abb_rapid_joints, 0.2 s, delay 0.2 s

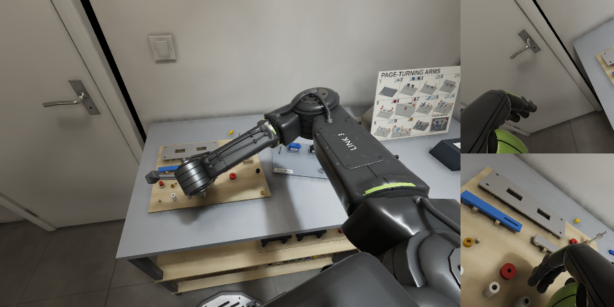R joints 89 24 -110 114 47 -90 121, 450 -79 64, 0 0 -100, 92 -39 0, 26, tips 15 26 124, 24 67 126, 7 67 125, -10 41 66, -21 39 59. L joints -2 119 34 125 104 -70 51, 378 274 375, 0 0 -100, -100 0 0, 96, tips 15 12 123, 21 -106 124, 4 -106 125, -13 -107 122, -28 -104 102. Torso joints 408. Base. Head -23 46. Camera 96 -30 579, 64 -27 -72, -39 -92 0
T_ROB_R: MoveAbsJ [88.8,24.1,-109.8,114.4,47.1,-89.8,120.7], vmax, fine, tool0;
T_ROB_R: g_MoveTo 25.6;
T_ROB_R: Set_thumb [15.4,26.4,124.2];
T_ROB_R: Set_index [23.6,67.1,125.8];
T_ROB_R: Set_middle [6.6,66.9,124.9];
T_ROB_R: Set_ring [-10.0,40.6,66.1];
T_ROB_R: Set_little [-20.9,39.2,59.4];
T_ROB_L: MoveAbsJ [-2.1,119.5,34.0,125.3,104.0,-70.2,50.8], vmax, fine, tool0;
T_ROB_L: g_MoveTo 96.0;
T_ROB_L: Set_thumb [15.0,12.0,123.1];
T_ROB_L: Set_index [21.1,-105.6,124.2];
T_ROB_L: Set_middle [4.0,-106.2,125.3];
T_ROB_L: Set_ring [-12.6,-106.9,121.5];
T_ROB_L: Set_little [-28.2,-104.4,102.2];
Set_torso [408.4];
Set_base [0.0,0.0,0.0];
Set_head [-22.9,45.7];

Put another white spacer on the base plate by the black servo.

T_ROB_R: MoveAbsJ [85.7,23.8,-111.3,112.5,43.9,-88.6,121.7], vmax, fine, tool0;
T_ROB_R: g_MoveTo 25.8;
T_ROB_R: Set_thumb [15.5,26.5,124.3];
T_ROB_R: Set_middle [6.6,66.8,124.9];
T_ROB_R: Set_ring [-10.0,40.6,65.5];
T_ROB_R: Set_little [-21.2,39.1,59.1];
Set_base [0.0,0.1,0.0];
